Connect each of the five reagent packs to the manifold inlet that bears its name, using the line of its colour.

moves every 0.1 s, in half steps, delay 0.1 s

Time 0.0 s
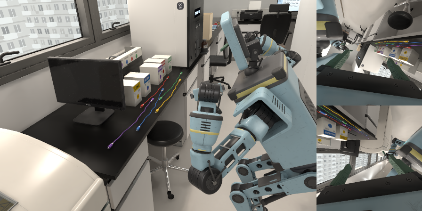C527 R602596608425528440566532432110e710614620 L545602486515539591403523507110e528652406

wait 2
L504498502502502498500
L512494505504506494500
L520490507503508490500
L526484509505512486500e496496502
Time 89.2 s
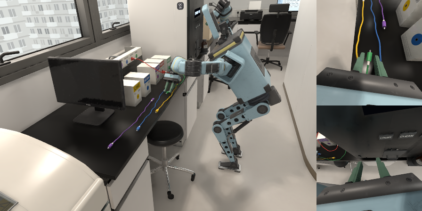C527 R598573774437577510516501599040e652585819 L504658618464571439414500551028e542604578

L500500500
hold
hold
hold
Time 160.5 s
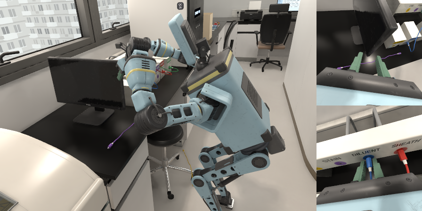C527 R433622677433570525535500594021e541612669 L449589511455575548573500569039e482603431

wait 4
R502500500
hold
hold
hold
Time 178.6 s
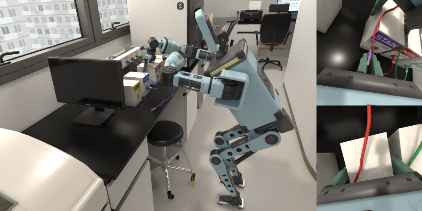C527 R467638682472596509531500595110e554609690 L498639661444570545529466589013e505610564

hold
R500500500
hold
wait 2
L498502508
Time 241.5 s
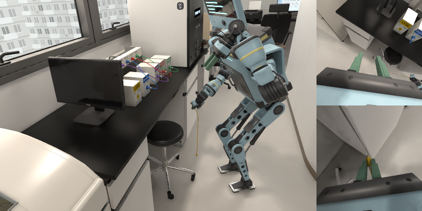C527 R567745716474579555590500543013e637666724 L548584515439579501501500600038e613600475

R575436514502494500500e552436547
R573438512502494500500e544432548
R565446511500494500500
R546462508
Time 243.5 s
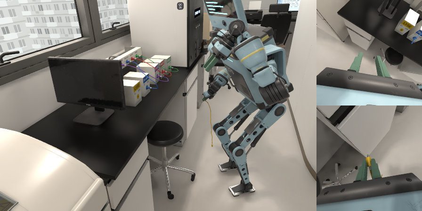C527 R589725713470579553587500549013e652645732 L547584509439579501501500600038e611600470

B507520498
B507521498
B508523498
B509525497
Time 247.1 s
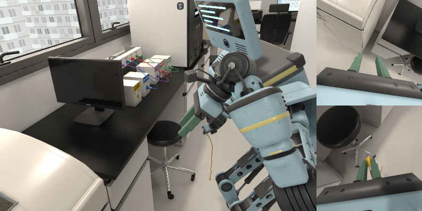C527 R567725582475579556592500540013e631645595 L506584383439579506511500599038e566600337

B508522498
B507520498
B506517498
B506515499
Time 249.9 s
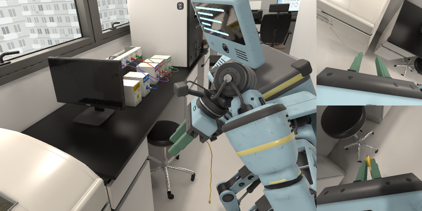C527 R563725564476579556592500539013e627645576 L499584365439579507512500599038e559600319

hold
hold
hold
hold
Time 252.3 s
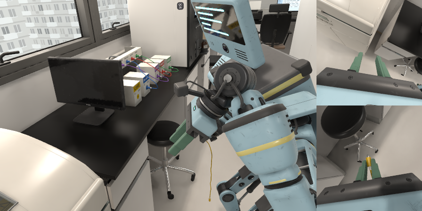C527 R563725564476579556592500539013e627645576 L499584365439579507512500599038e559600319

R448488469498484498500
R428482456498476498500e456534500
R415480446498472498500e444540499
R409480443498468498500e440542495
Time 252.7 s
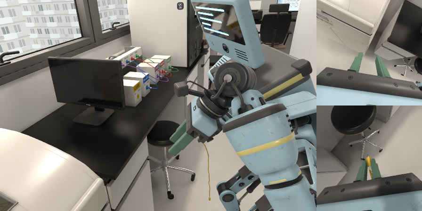C527 R552722558470580552587500550013e621650576 L499584365439579507512500599038e559600319

R405476441498468498500e435542491
R407474439498468498500e433540489
R411470434498466498500e431538487
R417464434498466500500e431534485
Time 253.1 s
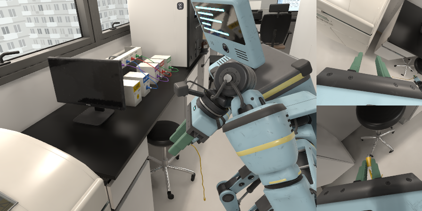C527 R531718545460581543572499569013e607659574 L499584365439579507512500599038e559600319

R422456432498466500500e431528485
R428450430498466500500e429524482
R434442427500464500500
R442438427500464500500
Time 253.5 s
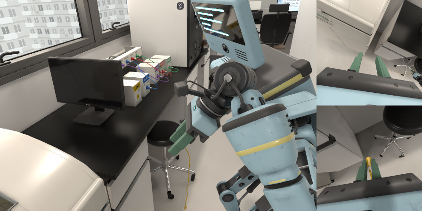C527 R514709530451582530552500585013e592666571 L499584365439579507512500599038e558600319

R446434427500466500500
R448430427500466500500
R450430426500466500500
R452430428500466502500e414502466
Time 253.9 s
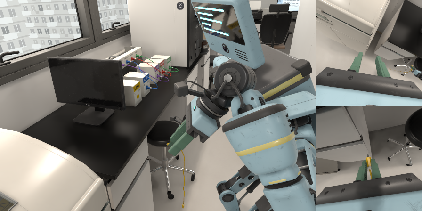C527 R503697516445582518531500595013e576670564 L499584365439579507512500599038e558600319

R454424430500468502500e412496464
R457418438500472504500
R459412444498474506500
R462408452498478508500
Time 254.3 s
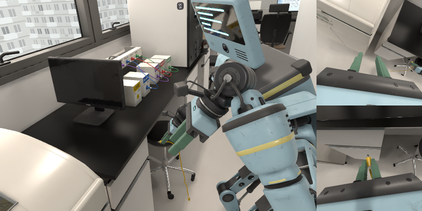C527 R491678499441581502504500600013e557670556 L499584365439579507512500599038e558600319

R466402460498482508500
R470398465499486510500
R470396469499486512500e422462464
R471396471499488512500e422452470
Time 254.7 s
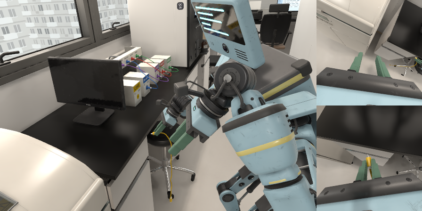C527 R484660491438578493490501600013e540665546 L499584365439579507512500599038e559600319

R473396471499488512500e417430488
R473394471497488512500e416412504
R473396475497490512500e426410504
R475394477497490512500e438414495
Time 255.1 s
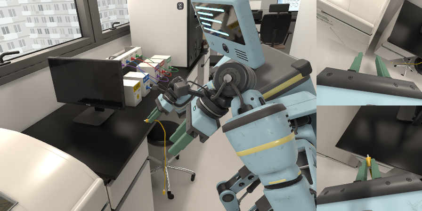C527 R476634483431571486480500598013e522651544 L499584365439579507512500599038e558600319

R477392479497492512500e446410499
R475392481497494514500e453396512
R475390485497494514500e459386524
R477390489495496514500e471382527
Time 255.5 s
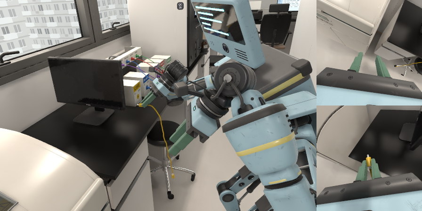C527 R470611479425563480474500597013e509629544 L499584365439579507512500599038e559600319

R479390489495498516500e481384527
R479390489495498516500e491386522
R479390489495498516500e497402512
R480388491495498516500e498422494
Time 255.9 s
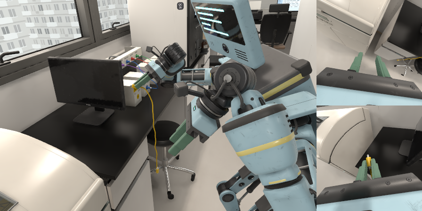C527 R465587476419554477472500596013e505604549 L499584365439579507512500599038e558600319

R478390491495498516500e497440482
R477390489495498516500e499440478
R475390489495498516500
R475390489495500516500
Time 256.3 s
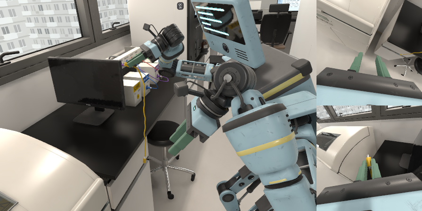C527 R460562474413543474471500596013e504588547 L499584365439579507512500599038e559600319

R473388487495502518500
R469390488495502518500
R463398488495502516500
R457408490495504516500
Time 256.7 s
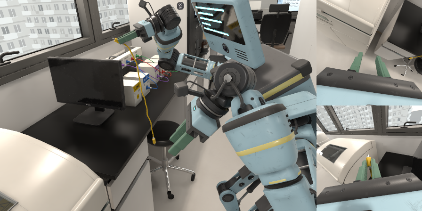C527 R454541472409533473472500596013e505576539 L499584365439579507512500599038e559600319

R445432491497504514500
R435456491497502510500
R432480495
R434494497500502502500
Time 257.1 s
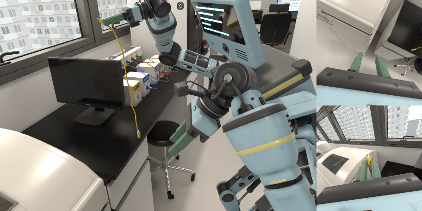C527 R441523469406522474474500596013e506568532 L499584365439579507512500599038e559600319

R436500499
R438502499
R438504497
R440504499498502500500
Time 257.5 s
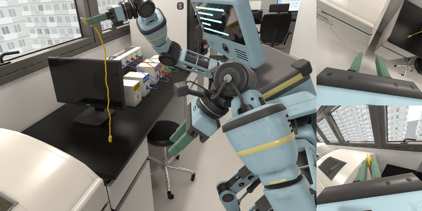C527 R427522469406521475474500597013e506567526 L499584365439579507512500599038e559600319

R452504498
R466502500
R482500501
hold
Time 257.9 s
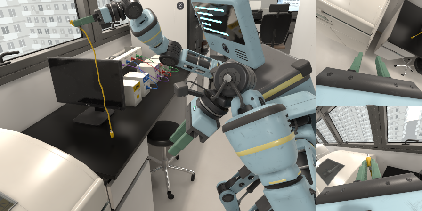C527 R416523469405521476475500597013e507566520 L499584365439579507512500599038e559600319

hold
hold
hold
hold
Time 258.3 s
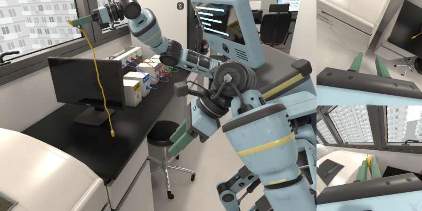C527 R415523469405521476475501597013e507565520 L499584365439579507512500599038e559600319

hold
hold
hold
hold
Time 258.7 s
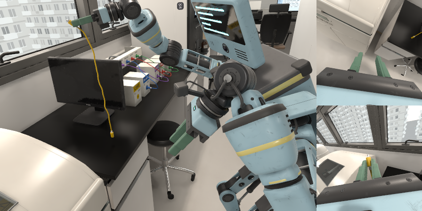C527 R415523469405521476475501597013e507565520 L499584365439579507512500599038e559600319

hold
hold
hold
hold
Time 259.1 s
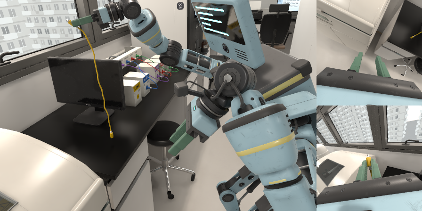C527 R415523469405521476475501597013e507565520 L499584365439579507512500599038e559600319

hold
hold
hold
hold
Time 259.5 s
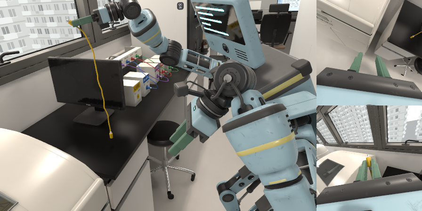C527 R415523469405521476475501597013e507565520 L499584365439579507512500599038e559600319

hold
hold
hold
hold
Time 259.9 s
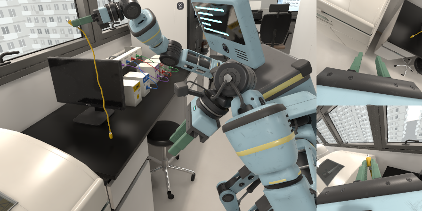C527 R415523469405521476475501597013e507565520 L499584365439579507512500599038e559600319

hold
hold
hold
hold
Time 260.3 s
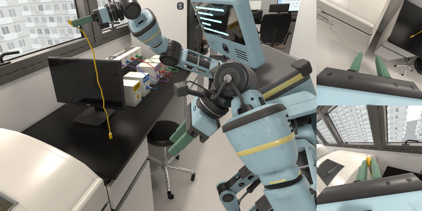C527 R415523469405521476475501597013e507565520 L499584365439579507512500599038e559600319

R504512504502502500500
R506524508502504500500
R509536518500506498500
R515540527500510496500
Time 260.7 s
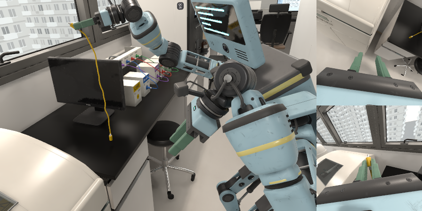C527 R416527470405521478477500597013e506568522 L499584365439579507512500599038e559600319

R524540543500514496500
R531536560500516496500e497524560
R536532576502518494500e503522568
R538530582502518492500
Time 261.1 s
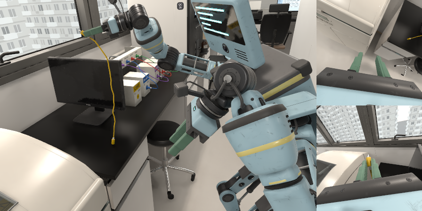C527 R422535481404524488488500599013e504575532 L499584365439579507512500599038e559600319

R540528582500518492500
R540528580500520494500
R540530582500520492500
R542530584500520492500
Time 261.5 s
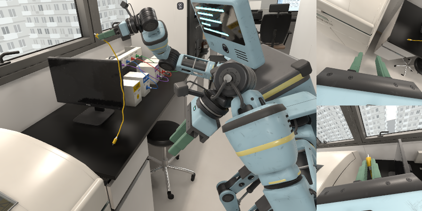C527 R430540497404527500500500600013e505580545 L499584365439579507512500599038e558600319

R546530586497520490500e519512557
R548532586497520490500
R548534586497520490500
R548534584497520488500
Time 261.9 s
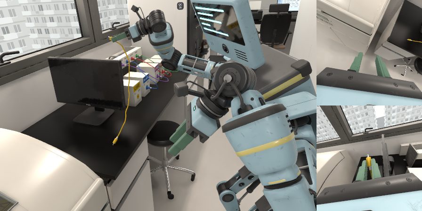C527 R442548518407534516517501598013e509583558 L499584365439579507512500599038e558600319

R550532584497520488500e529512555
R550534584497520488500e543498566
R548538586497522488500e558486575
R546546584495522488500e566484575
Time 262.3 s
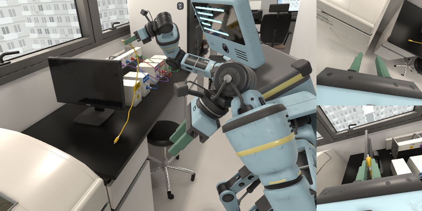C527 R454555536414542529532501595013e517586571 L499584365439579507512500599038e559600319

R538556578493520486500e570488571
R528568573493520486500e563496557
R517580567491520484500e550514546
R509584560491520484500e538528536
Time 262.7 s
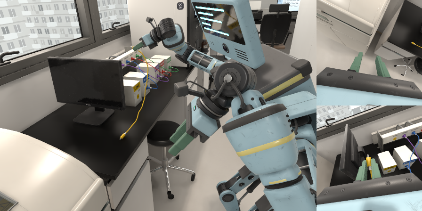C527 R462569553424551540547501588013e531584586 L499584365439579507512500599038e559600319

R505586556491520486500e529530527
R505590554491520486500e529532525
R505588552491518486500
R504588548491518486500
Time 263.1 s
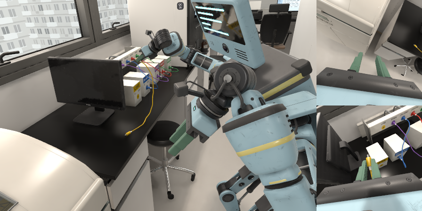C527 R463588565436561547560501580013e539590592 L499584365439579507512500599038e559600319

R504588544491516488500
R506588538492514490500
R508586530492512490500
R509586522492510490500
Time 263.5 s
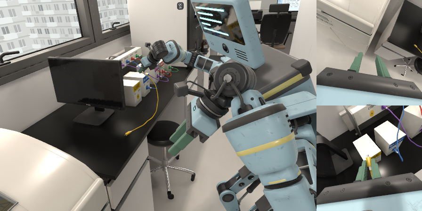C527 R465605574446568550568500573013e545596596 L499584365439579507512500599038e558600319

R509586518494508492500
R511582513494504494500e522510509
R510582509494504494500e525508511
R510582507494504494500
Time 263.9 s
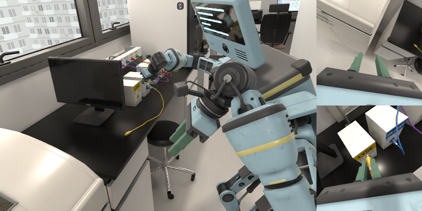C527 R467626578454574549573500568013e550600599 L499584365439579507512500599038e559600319

R510580507494504494500
R510576507494504494500
R506558506496502496500
R504538502
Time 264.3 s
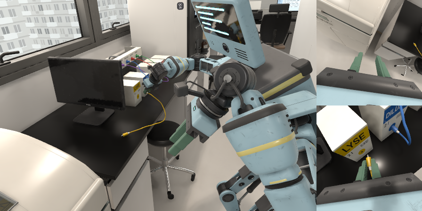C527 R470643580459578547575500566013e554603600 L499584365439579507512500599038e559600319

R502518500498500498500
hold
R500500500
hold
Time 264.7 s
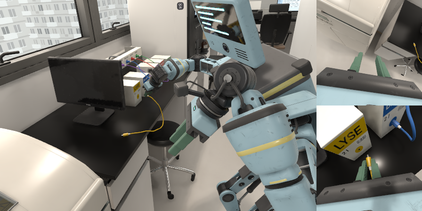C527 R470646580459579546575500566013e554604600 L499584365439579507512500599038e559600319

hold
R500500498
B500499500
R500500494 B500498499
R498500492 B500497498
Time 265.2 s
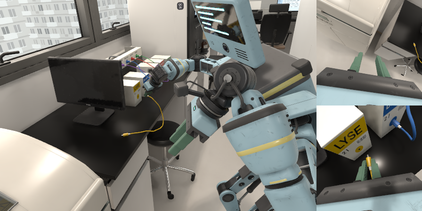C527 R470646580459579546575500566013e554604600 L499584365439579507512500599038e559600319

R497500490 B501497498
R497498490 B501496498
R497498486 B500496498
R497500484500498500500 B500495498
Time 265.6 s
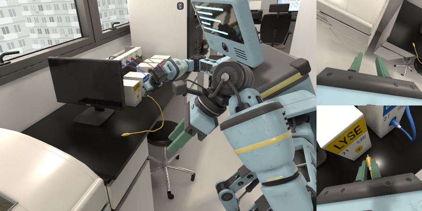C527 R470646580460579546575500566013e553604601 L498584368439579508512500599038e558600321

R499500482 B501494497
R497500482 B501493497
R495502480500498500500 B501493496
R497500478 B501492496
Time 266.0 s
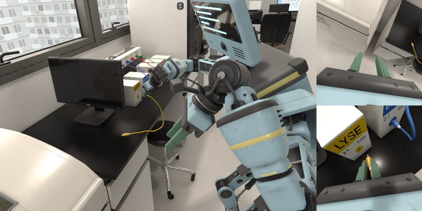C527 R470646580460579546575500566013e552605603 L497584370439579508513500599038e556600324

R499500474500498500500 B501492496
R497500474 B501491496
R495500472500498500500 B501490495
R494500470 B501490495
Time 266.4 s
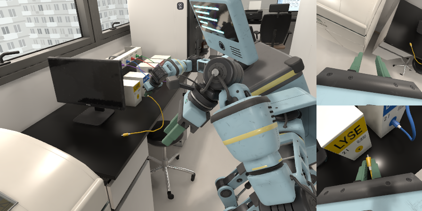C527 R470646580460579546575500566013e549607606 L495584376439579509514500599038e554600328

R496500468500498500500 B502490495
R494500464 B502489494
R494500464500498500500 B501488494
R494500464500496500500 B501487494
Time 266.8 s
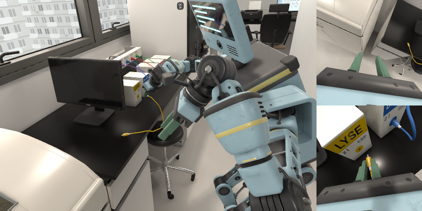C527 R470646579460579547575500566013e546608609 L493584382440579510516500599038e551600334

R496500464 B502487494
R494500462500498500500e473500485 B502487493
R492500458500498500500 B502486493
R494500458500496500500 B501486493
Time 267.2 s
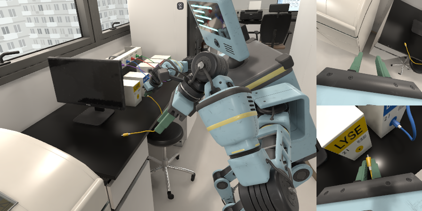C527 R470646579459579546575500566013e542609612 L490584390440579511518500598038e547600340

R496500458 B501486493
R496500456500498500500 B502485492
R494500454500496498500 B502485492
R492502454500496498500 B502484492
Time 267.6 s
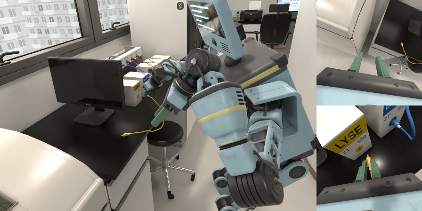C527 R470646579459579547575500566013e538611616 L488584399440579512520500598038e543600348

R494500454500496500500 B502484492
R494500452 B502484492
R494500452500498500500e469502472 B502484492
R493500450500496500500e469500472 B502484492
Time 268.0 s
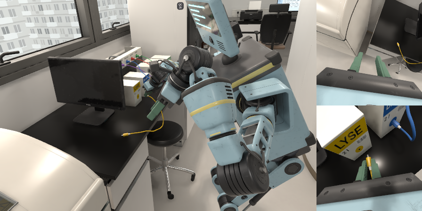C527 R470646580459579546575500566013e533613618 L485584408440579514522500597038e539600357

R491500450e468502470 B502483492
R494500452500496500500 B502483492
R493500450500496500500 B502483491
R493502448500496500500 B502483491
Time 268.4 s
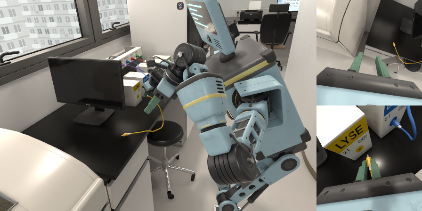C527 R470646579459579546575500566013e529613621 L482584419441579515525500597038e535600366

R491500448500496500500e470500465 B502483491
R491500448e470494465 B502483492
R493500448498496500500e472492467 B502482492
R493500448e472488465 B502482491
